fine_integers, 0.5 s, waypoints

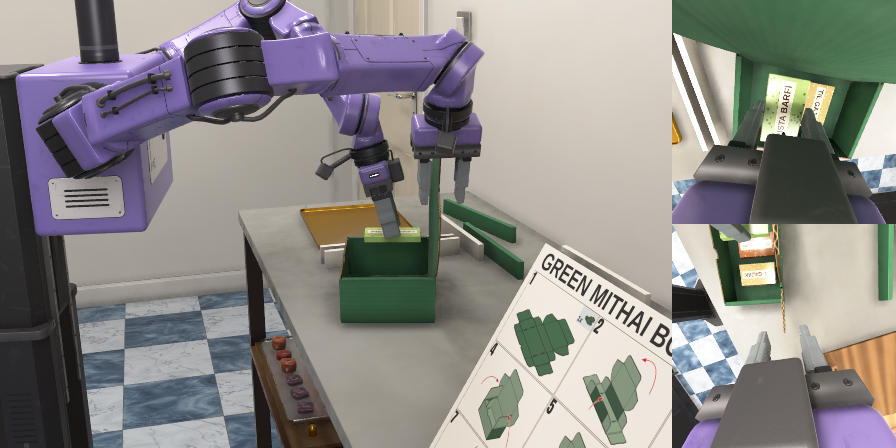R 575 -188 235, 0 31 -95, 100 -1 0, 43. L 526 33 123, 26 -3 -97, -13 -99 0, 54. Base. Camera 347 -1395 539, 5 96 -27, 100 -6 -3
57486,-18810,23480,-20654,-20409,-3282,4305,52627,3303,12254,30930,-2067,4091,5450,0,0,0

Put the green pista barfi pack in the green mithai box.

57508,-18819,23473,-20654,-20408,-3283,4305,52792,3220,5702,30910,-2201,4086,5200,2,-1,-4
